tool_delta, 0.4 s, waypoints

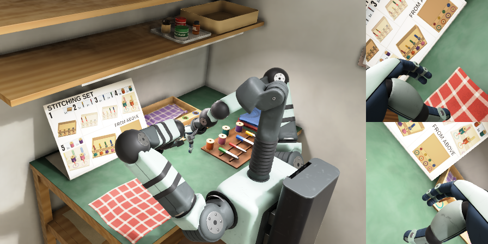R 69 862 1246, 0 100 0, -70 0 71, 55, tips 12 5 105, 20 73 106, 6 73 105, -8 34 55. L -71 865 1109, 0 100 0, 71 0 -71, 55, tips 12 -5 105, 20 -73 105, 5 -73 105, -8 -34 56. Base. Camera 976, 4 51 86, 100 -7 0

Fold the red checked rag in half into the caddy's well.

R501500500500500500501t500500500i500500500m500500500r500500500 L499500500t500500500i500500500m500500500r500500500 B472604512
